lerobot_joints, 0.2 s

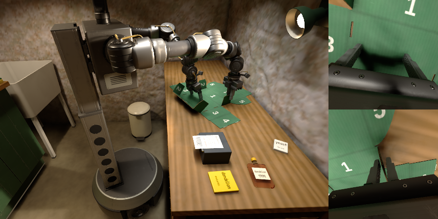R joints 93 6 -129 43 -63 30 -49, 680 -226 59, 0 0 -100, 3 -100 0, 16. L joints 89 -15 -117 74 -65 -12 3, 545 -65 17, 33 2 -94, 5 -100 0, 100. Torso joints 721. Base. Camera -48 -907 598, 32 76 -56, 91 -40 -2
{"right_j1.pos": 93.1, "right_j2.pos": 6.4, "right_j3.pos": -129.5, "right_j4.pos": 42.7, "right_j5.pos": -63.4, "right_j6.pos": 29.9, "right_j7.pos": -49.1, "right_grip.pos": 14, "left_j1.pos": 89.5, "left_j2.pos": -14.5, "left_j3.pos": -117.3, "left_j4.pos": 74.3, "left_j5.pos": -64.8, "left_j6.pos": -12.4, "left_j7.pos": 3.5, "left_grip.pos": 91, "t1.pos": 720.5, "forward.pos": 0.0, "left.pos": 0.0, "turn_left.pos": 0.0}

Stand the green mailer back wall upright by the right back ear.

{"right_j1.pos": 92.8, "right_j2.pos": 5.6, "right_j3.pos": -130.4, "right_j4.pos": 40.8, "right_j5.pos": -63.2, "right_j6.pos": 31.2, "right_j7.pos": -49.7, "right_grip.pos": 0, "left_j1.pos": 88.2, "left_j2.pos": -14.8, "left_j3.pos": -118.5, "left_j4.pos": 72.8, "left_j5.pos": -63.7, "left_j6.pos": -11.7, "left_j7.pos": 1.0, "left_grip.pos": 91, "t1.pos": 719.4, "forward.pos": 0.1, "left.pos": 0.0, "turn_left.pos": 0.0}
